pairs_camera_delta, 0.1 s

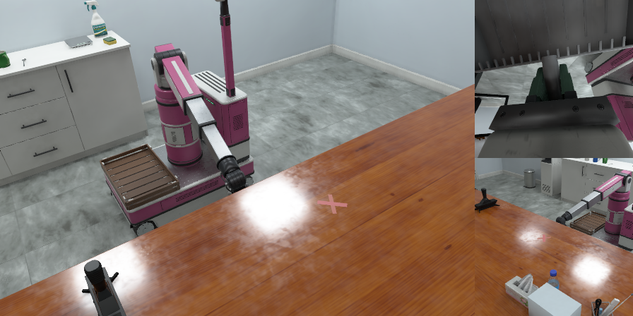R 26 209 1777, 17 64 75, -91 -19 37, 22. Camera 1703, -6 -82 -57

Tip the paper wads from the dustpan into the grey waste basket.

position x=-12 y=+0 z=-29 rotation rx=+5.8 ry=+1.2 rz=-2.3 grip=-22
